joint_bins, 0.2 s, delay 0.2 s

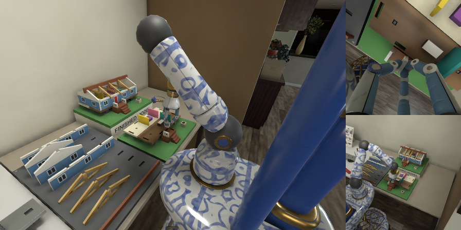R joints -14 42 -68 123 55 62 -2, 358 -194 96, 3 18 -98, 9 -98 -18, 1, tips 0 -11 146, 6 5 143, -4 5 143. Torso joints 537. Base. Camera 27 415 558, 38 -77 -51, -88 -48 7

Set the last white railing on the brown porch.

133 131 130 127 131 128 125 43 128 128 128 128 128 128 128 127 127 128 128 128 128
